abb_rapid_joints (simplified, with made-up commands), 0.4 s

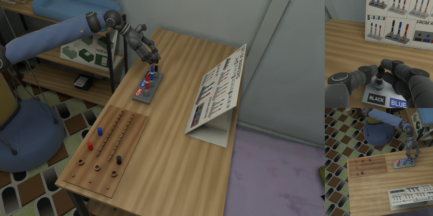R joints 25 -6 -46 82 36 -58 97, 909 210 154, 77 11 -63, 11 -99 -3, 6, tips 0 -13 176, 15 13 178, -15 19 178. Torso joints 876. Base. Camera 1149 -723 886, -12 64 -76, 96 28 8
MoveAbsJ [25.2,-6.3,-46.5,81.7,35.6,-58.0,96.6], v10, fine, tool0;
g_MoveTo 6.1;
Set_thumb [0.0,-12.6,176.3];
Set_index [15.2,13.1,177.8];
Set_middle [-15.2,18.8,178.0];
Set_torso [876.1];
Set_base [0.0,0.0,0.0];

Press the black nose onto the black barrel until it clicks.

MoveAbsJ [24.6,-6.4,-46.1,80.4,34.6,-56.3,97.3], v40, fine, tool0;
g_MoveTo 0.0;
Set_thumb [0.0,-4.7,173.2];
Set_index [15.2,8.4,176.6];
Set_middle [-15.2,11.6,175.8];
